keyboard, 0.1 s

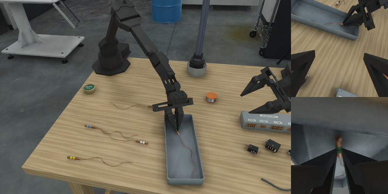R 92 607 567, 14 81 -57, 97 0 24, 7. L 312 462 532, -72 68 9, -11 -24 96, 66. Camera 629, -2 62 78, 100 4 0

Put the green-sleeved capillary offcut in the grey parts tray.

R> x3
